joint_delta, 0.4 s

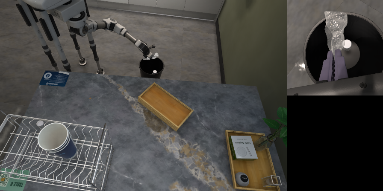R joints -97 65 102 97 147 80 -87, 616 436 372, 10 49 -87, 98 -21 -1, 2. Torso joints 308. Base. Camera 1309 -679 1704, -30 45 -84, 80 60 4

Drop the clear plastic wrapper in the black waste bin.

R504489509484511485498503
